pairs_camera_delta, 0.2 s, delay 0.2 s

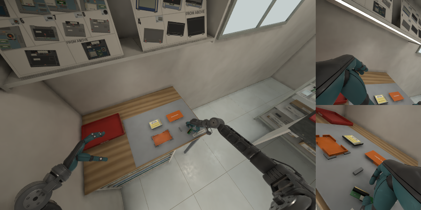R 268 200 861, -17 68 71, -72 -58 39, 18, tips 17 23 106, 17 70 108, 6 43 74, -10 40 66. L -248 186 478, 76 4 65, 35 82 -46, 96, tips 15 12 123, 21 -106 124, 4 -106 125, -13 -107 122. Base. Camera 833, 0 -60 -80

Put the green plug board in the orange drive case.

R: position x=-4 y=+19 z=+16 rotation rx=+0.1 ry=+0.1 rz=+0.0 grip=+1 thumb thumb_x=+0 thumb_y=+0 thumb_z=+0 index index_x=+0 index_y=+0 index_z=-1 middle middle_x=+1 middle_y=+0 middle_z=+0 ring ring_x=+0 ring_y=+1 ring_z=+0 | L: position x=+0 y=+0 z=+0
